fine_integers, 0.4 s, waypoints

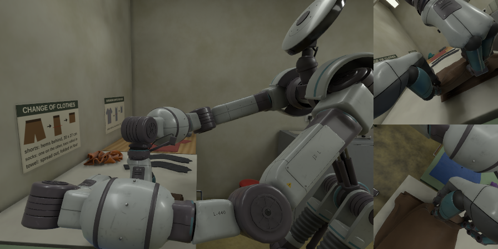R 678 270 923, 0 -44 -90, 0 90 -44, 0, tips 20 49 152, 31 67 155, 6 69 152. L 809 269 921, 1 -51 -86, 1 86 -51, 1, tips 21 -36 153, 29 -58 153, 7 -58 153. Base. Camera 531 865 1291, 5 -99 -16, -100 -5 2
67787,27043,92276,12,-30558,7149,0,1955,4895,15248,3105,6682,15510,561,6871,15237,80946,26853,92065,72,30239,-8255,94,2114,-3638,15303,2909,-5762,15320,662,-5783,15310,0,0,0

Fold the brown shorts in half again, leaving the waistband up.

67838,28267,91216,-5,-30583,7369,0,2592,8251,13647,2852,4170,14316,655,6156,14943,80936,28085,90907,41,30214,-8543,0,2527,-7404,13871,2845,-3711,14307,702,-4840,14759,20,0,0
